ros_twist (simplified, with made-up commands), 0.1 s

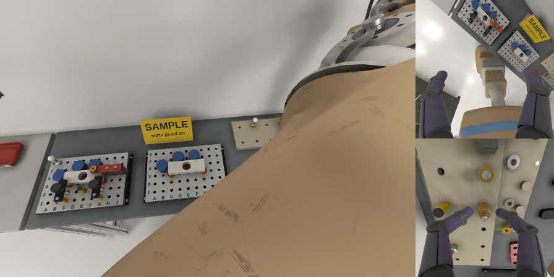R 78 -571 48, 0 0 -100, -73 68 0, 38, tips 0 -28 146, 0 27 147. L 402 76 527, 0 0 -100, 0 -100 0, 126, tips 0 75 146, 0 -74 147. Base. Head -49 60. Camera 58 -54 723, 33 -37 -87, -75 -66 0

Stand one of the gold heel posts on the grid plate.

right_twist: {linear: {x: 0.000, y: 0.000, z: 0.000}, angular: {x: 0.00, y: 0.00, z: 0.00}}
right_gripper: {position: 0.030}
right_thumb: {thumb_x: 0.000, thumb_y: 0.017, thumb_z: 0.000}
right_index: {index_x: 0.000, index_y: -0.013, index_z: 0.000}
left_twist: {linear: {x: 0.000, y: 0.000, z: 0.000}, angular: {x: 0.00, y: 0.00, z: 0.00}}
left_gripper: {position: 0.126}
left_thumb: {thumb_x: 0.000, thumb_y: 0.000, thumb_z: 0.000}
left_index: {index_x: 0.000, index_y: 0.000, index_z: 0.000}
cmd_vel: {linear: {x: 0.000, y: 0.000}, angular: {z: 0.00}}
head: {pan: 0.00, tilt: 0.00}
